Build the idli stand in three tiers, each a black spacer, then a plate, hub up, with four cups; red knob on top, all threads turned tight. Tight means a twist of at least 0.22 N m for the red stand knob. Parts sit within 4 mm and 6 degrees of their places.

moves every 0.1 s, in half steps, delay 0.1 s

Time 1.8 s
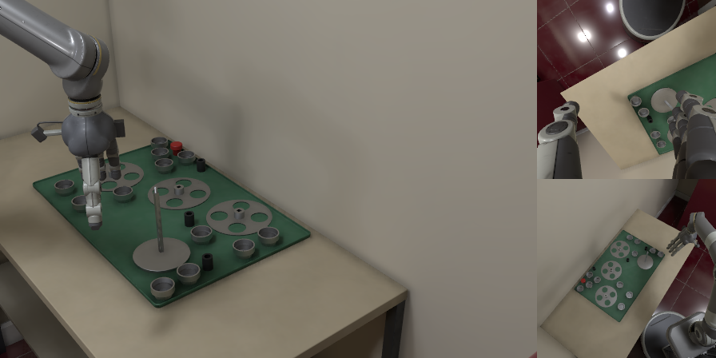C530 R417676539500600500485500599152t500408676i530590678m500590678r470590678e329570561

hold
B505500500
B518500500
B534500500
B545500500
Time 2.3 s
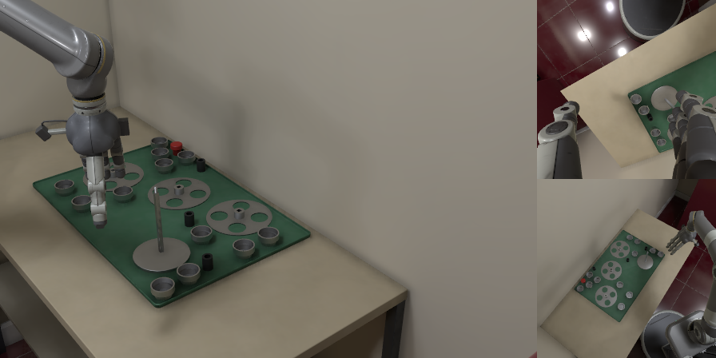C530 R424676540501600500485500599152t500408676i530590678m500590678r470590678e336570562

B547500500
B540500500
B526500500
hold
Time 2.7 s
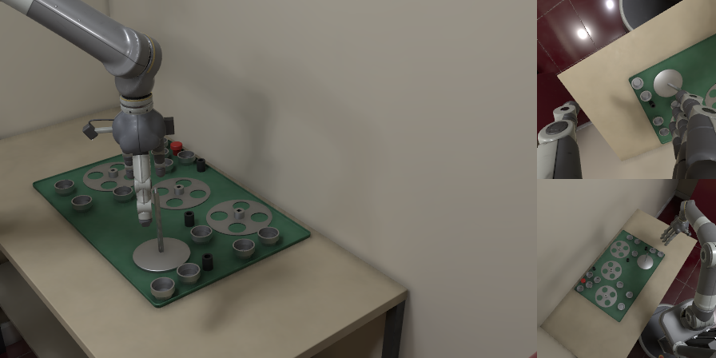C530 R442677542500600500485500599152t500408676i530590678m500590678r470590678e353570564

hold
hold
hold
hold
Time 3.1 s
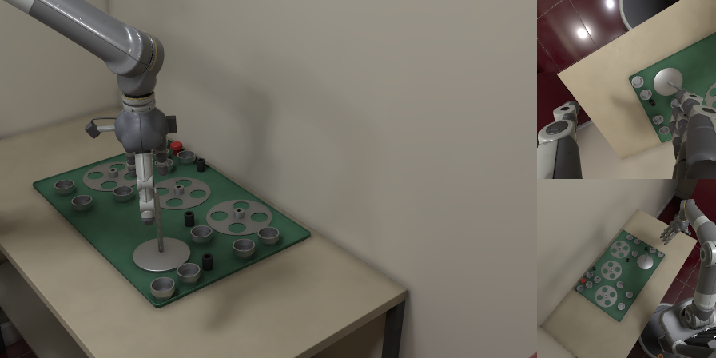C530 R442676542500600500485500599152t500408676i530590678m500590678r470590678e353570564

hold
hold
hold
hold
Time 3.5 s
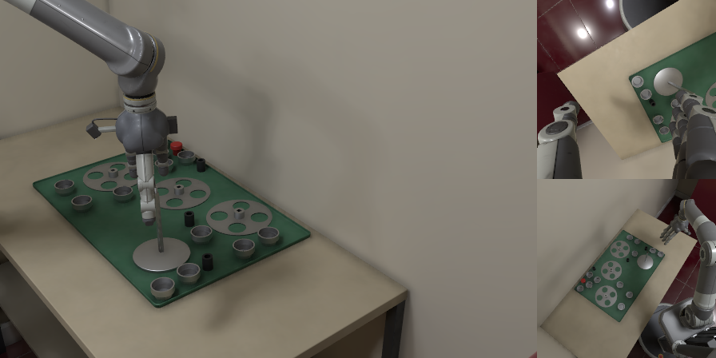C530 R442676542500600500485500599152t500408676i530590678m500590678r470590678e353570564

Ri500501500r500501500
Ri500508497r500508497
Ri500517491r500517491
Ri500528483r500528483
Ri500523485r500523485
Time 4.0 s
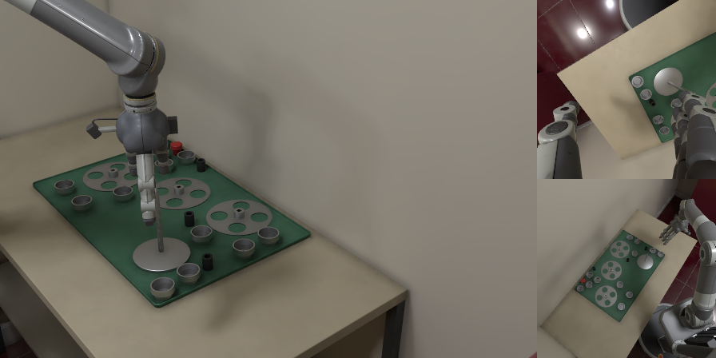C530 R442676542500600500485500599152t500408676i530602673m500590678r470602673e353570564

Ri500517488r500517488
Ri500509493r500509493
hold
hold
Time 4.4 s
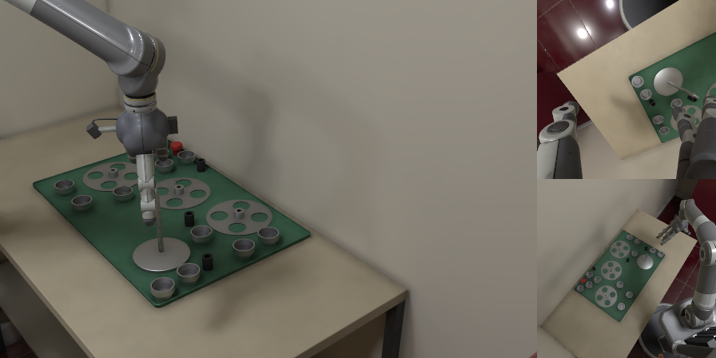C530 R442676542500600500485500599152t500407676i530624657m500590678r470624657e353570564

R505506511501508498500t500506500m500494500
R513514523501518496500t500512500m500488500
R517524528500526492500t500511500m500489500
R514532527501532489500t500510499m500490499
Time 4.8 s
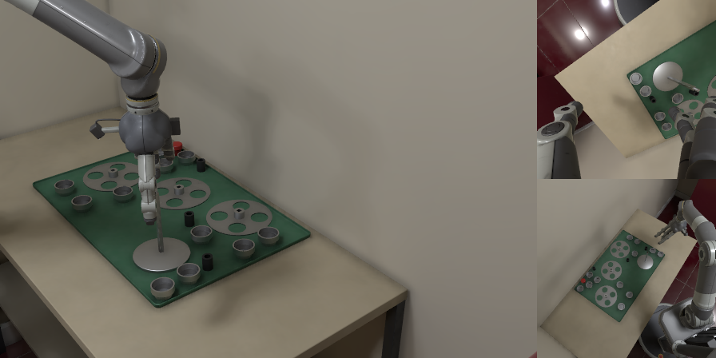C530 R444679546503600500497500600138t500418677i530623658m500579679r470623658e354570566

R514534525501534489500t500508499m500490499
R514534525501534489500t500507500m500489500
R514534525499534488500t500506500m500488500
R512536526497534488500t500507500m500488500
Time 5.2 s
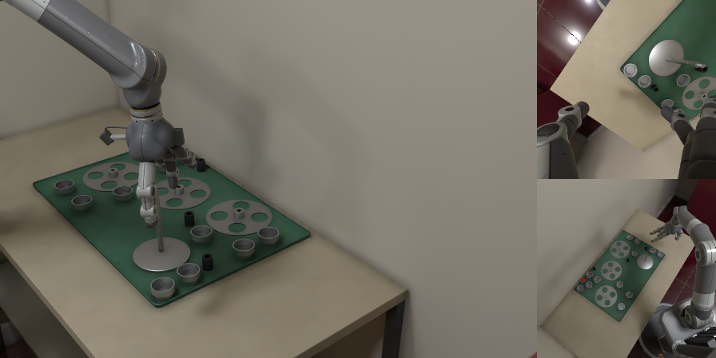C530 R447687552511599498524499597117t500426676i530623658m500566678r470623658e355571570

R512536526497534488500t500507500m500488500
R514536525497534488500t500508500m500488500
R511536524497534488500t500508499m500488500
R511536524497534488500t500509500m500488500
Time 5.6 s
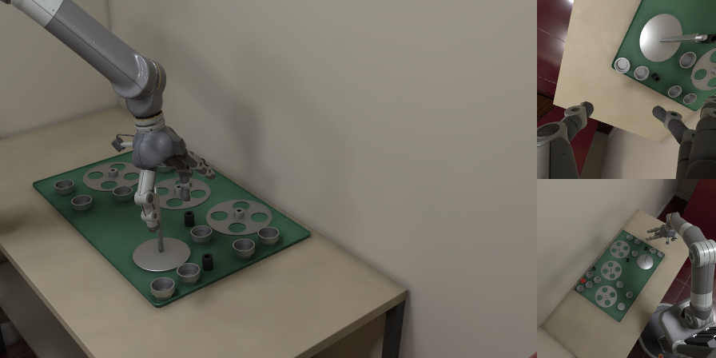C530 R450695557518598492548498588094t500434676i530623658m500551678r470623658e357572577

R512536526495534491500t500510500m500488500
R514536525493534492500t500510500m500488500
R516536525493534490500t500510500m500488500
R514538525493534492500t500509500m500490500
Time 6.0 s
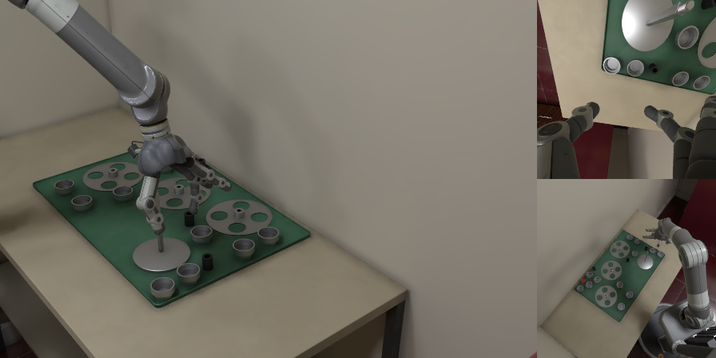C530 R453703562521596483570497572069t500445676i530623658m500537678r470623658e361577587

R512538526491534492500t500511500m500495500
R514538525491536492500t500511500m500497500
R514538527491536492500t500512500
R514536525490534493500t500512500e519556578
